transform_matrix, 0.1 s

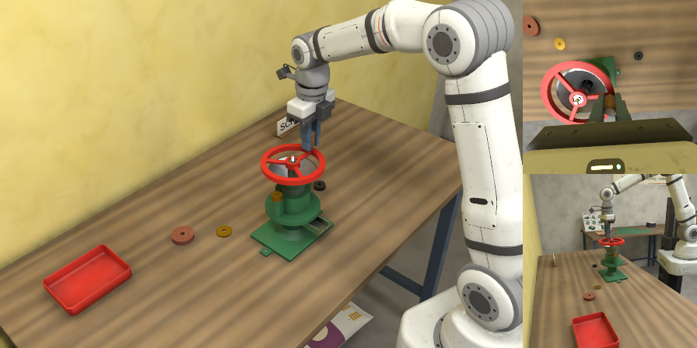R 108 -506 1053, 0 1 -100, -95 -32 0, 17. Base. Camera 644 321 1709, -35 -72 -60, -88 46 -3
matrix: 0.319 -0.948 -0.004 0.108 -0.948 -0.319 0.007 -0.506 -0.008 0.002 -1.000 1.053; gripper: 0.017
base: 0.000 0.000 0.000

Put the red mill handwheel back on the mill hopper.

matrix: 0.318 -0.948 -0.003 0.108 -0.948 -0.318 0.012 -0.507 -0.012 -0.001 -1.000 1.053; gripper: 0.034
